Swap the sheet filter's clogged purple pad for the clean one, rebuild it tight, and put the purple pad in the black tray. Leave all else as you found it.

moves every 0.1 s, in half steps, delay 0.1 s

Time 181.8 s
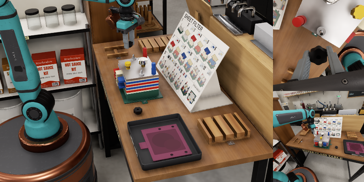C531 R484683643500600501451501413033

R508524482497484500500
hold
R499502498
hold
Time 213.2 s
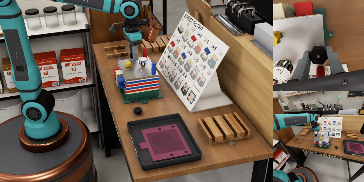C531 R488693638500600499475501597033

R497498503502644499500
R497498503502644499500
R497498503502644499500
R497498503502644499500
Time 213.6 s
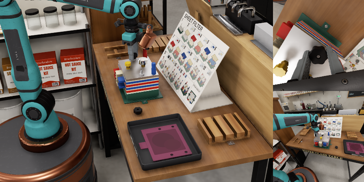C531 R488693638500600499554501584033

R497498503502644499500
R497498503502640499500
R497498503502620499500
R498498504502596499500
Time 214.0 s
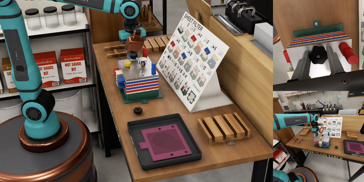C531 R487693638499600500598501520033

R498498504502580499500
R498498504500570497500
R498498504500556497500
R500498503500542497500
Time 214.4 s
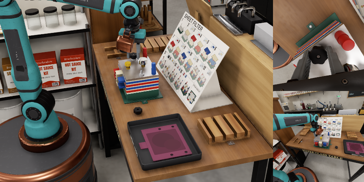C531 R487693638499600500597501475033

R500498503500530497500
R500498503500526497500
R500498503500524497500
R500498503500524497500
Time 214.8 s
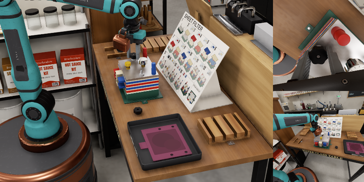C531 R487693638500600500591500459033

R500498503500524497500
R500498503500524497500
R500498503500526497500
R500498503500526497500
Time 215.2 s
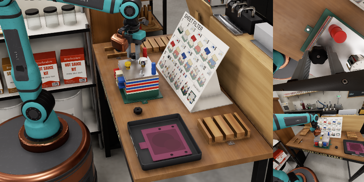C531 R487693638500600500585500447033

R500498503500524497500
R500498503502524499500
R500498503500524500500
R500498503499524498500
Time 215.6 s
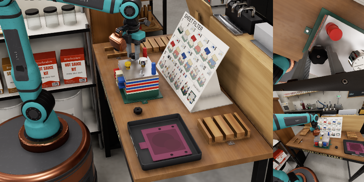C531 R487693638500600500578500437033

R500498503500524500500
R500498503500526500500
R500498503500526500500
R498498501500500500500
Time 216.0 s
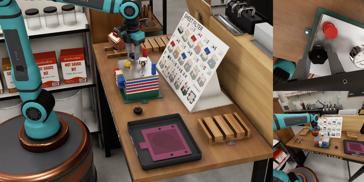C531 R487693638500600500569500428033

hold
hold
hold
hold
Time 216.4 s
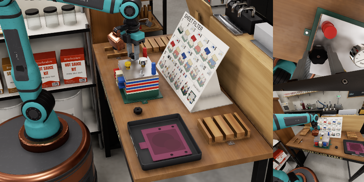C531 R487693638500600500569500427033

R498498501500498500500
R498498501500514500500
R498498501500532500500
R498498501500550500500
R498498501500558500500
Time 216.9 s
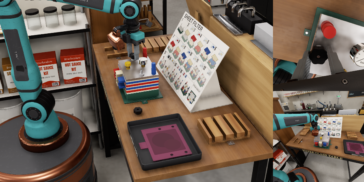C531 R487693638499600500565500424033

R498498501500560500500
R498498501500558500500
R498498501500544500500
R498498501500526500517
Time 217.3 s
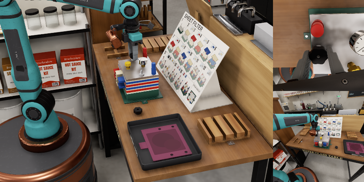C531 R487693638499600500538500408033

hold
hold
hold
hold
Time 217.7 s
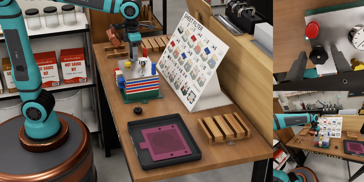C531 R487693638499600500528500404050

hold
hold
R497474500500498500500
R497452500500490500500
R498434494500462497500
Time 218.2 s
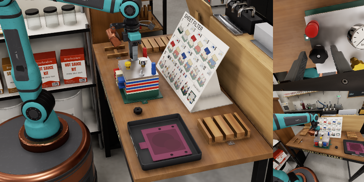C531 R487692638499600500528500404050

R498432486500434497496
R500446463500412497500
R502464442499402498500
R504482422500396500500
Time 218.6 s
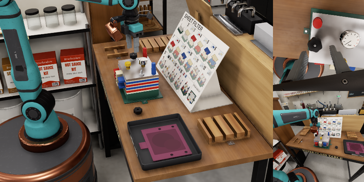C531 R487682634500600500561500421046

R502492411499396498500
R502496405497396500500
R501498404497396500500
R502498402497396500500
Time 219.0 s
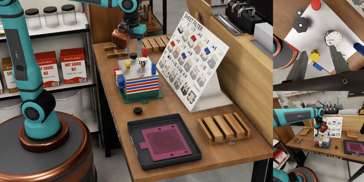C531 R488681620500600501595500468046

R504498401499396498500
R501498401499396498500
R501498401497396500500
R502498402497396500500
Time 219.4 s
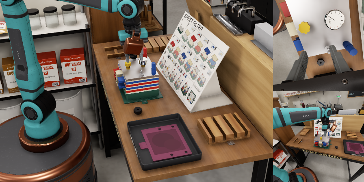C531 R489681604500600501596499527046

R502500402497394500500
R502504405499394498500
R501510406499396498500
R502524411499396498500
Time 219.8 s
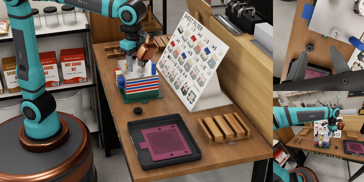C531 R490681588500600501564499577046

R501542416497398500500
R502570429497402500500
R499596445497412500500
R499612466499430498500
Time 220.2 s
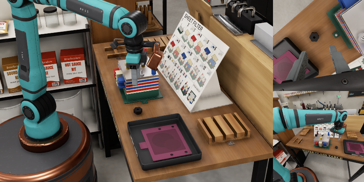C531 R491689574500600500512500599046

R497614484500448500500
R496596495500464500500
R497572500500476500500
R498540501499486498500
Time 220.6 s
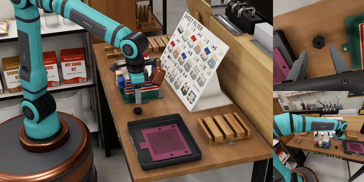C531 R491707571500600500482500598046

R498518501
hold
hold
hold
R497514503
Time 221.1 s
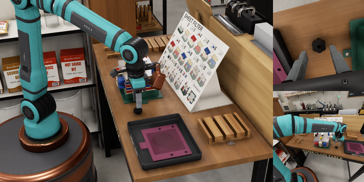C531 R491711571500600500477500597046

R497530503
R497544503
R498546501
R498542501
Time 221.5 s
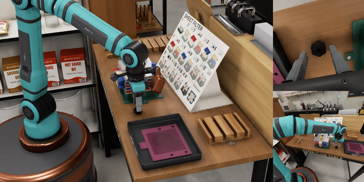C531 R491717571500600500478500597046

R498536501
R497524503
R497510500500500500500
hold
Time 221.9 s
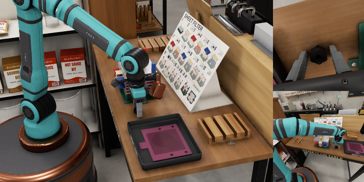C531 R491723571500600500478500597046

R497498500
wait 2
R498498501500500500460
R498498501500500500460
R498496501500500500460
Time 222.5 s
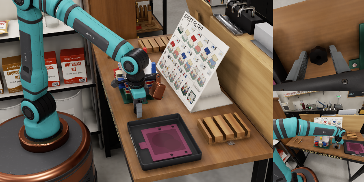C531 R491723571500600500478500597040

hold
R498484501
R498464501
R497434500500498500500
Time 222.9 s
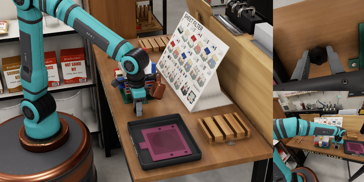C531 R491722571500600500478500597034

R497404500500496500500
R496382501500476500500
R497370503500442500500
R498372507500408500500
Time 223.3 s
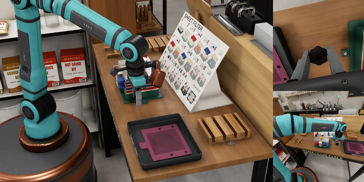C531 R491707571500600500470500596034

R501384513500386500500
R503402524500376500500
R505424539500372500500
R506442553500370500500
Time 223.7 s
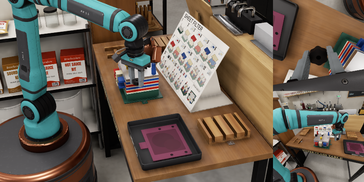C531 R491688574500600500419500559034

R508460564500368500500
R511474576500368500500
R511486583500368500500
R513494587500370500500
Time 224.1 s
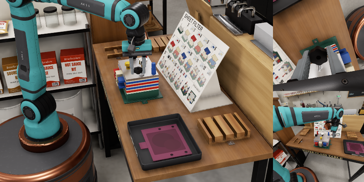C531 R493682584500600500401500488034

R513502587500372500500
R511512576500390500500
R506528556501418502500
R503532534501450502500
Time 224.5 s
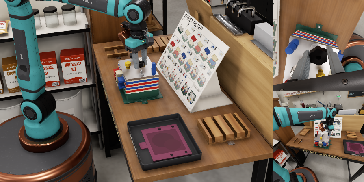C531 R495683598500600499431500428034

R500524516500474500500
hold
hold
hold
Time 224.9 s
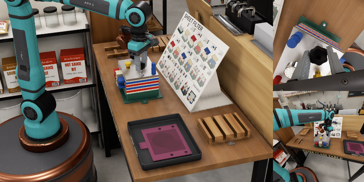C531 R496687601500600500444500417034

hold
R498500501
R498504501
R498508501
R498510501
R498512501
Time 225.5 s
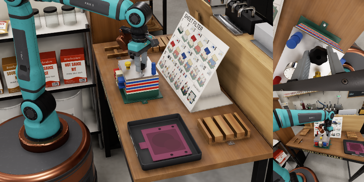C531 R496688601500600500444500417034

R498512501
R497512500
R497512500
R497510500
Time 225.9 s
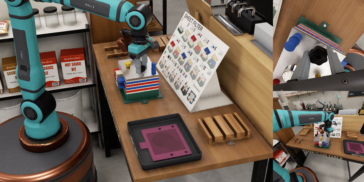C531 R496691601500600500444500417034

hold
hold
R498498501
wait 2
R498498501502546499500
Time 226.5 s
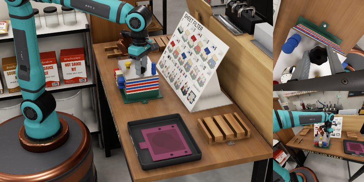C531 R496692601500600500444500417034

R498498501502590499500
R498498501502626499500
R498498501502638499500
R498498501502642499500
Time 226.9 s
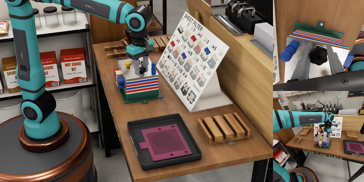C531 R496692601500600500417500445034

R497498503500642500500
R497498503500642500500
R497498503502642499500
R497498503502644499500
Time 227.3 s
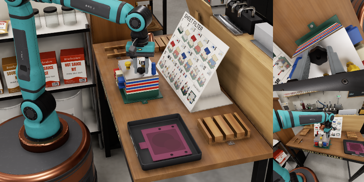C531 R496692601500600500403500523034

R497498503502644499500
R497498503500642500500
R497498503500642500500
R497498503500642500500
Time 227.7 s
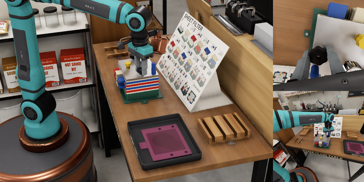C531 R496692601500600500450500587034

R497498503500644500500
R497498503500644500500
R498498501500644500500
R498498501500642500500
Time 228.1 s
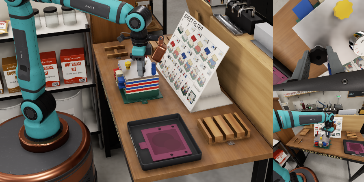C531 R496692601500600500529500596034

R498500501500642500500
R498500501500642500500
R498500501500642500500
R498500501500644500500
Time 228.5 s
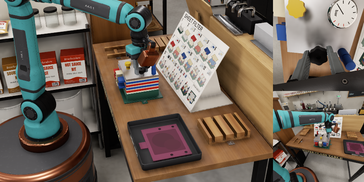C531 R496692601500600500589500545034

R498500501500644500500
R498500501500644500500
R498500501500642500500
R498500501502642499500
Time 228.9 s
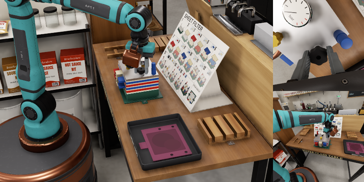C531 R496692601500600500594500465034

R498500501502642499500
R498500501500644500500
R498500501500644500500
R498500501502622499510
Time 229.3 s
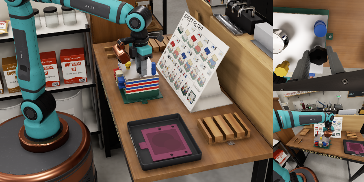C531 R496692601500600500539500408034

R498500501502580499500
hold
hold
R497496500500482500500
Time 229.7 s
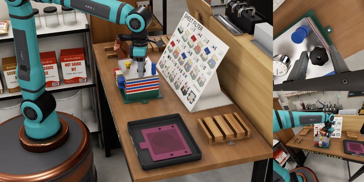C531 R496693601500600500486500401044

R497496500500436500500
R497496500500396500500
R497496503499370498500
R497498503499360498500
